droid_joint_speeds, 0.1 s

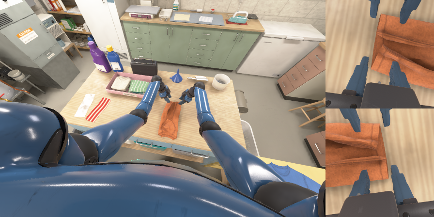R joints -10 38 52 25 -83 -82, 655 -21 58, 6 43 -90, 100 0 6, 40. L joints -4 37 55 25 -87 -87, 656 81 57, 6 -43 -90, -100 0 -6, 40. Torso joints 791. Base. Camera 98 15 803, 52 11 -85, 21 -98 0

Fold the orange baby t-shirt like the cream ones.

[0.01, 0.10, -0.36, 0.02, 0.20, -0.10, 0.60, -0.02, 0.11, -0.35, -0.03, 0.19, -0.07, 0.60, 0.000, 0.000, 0.000, 0.00]
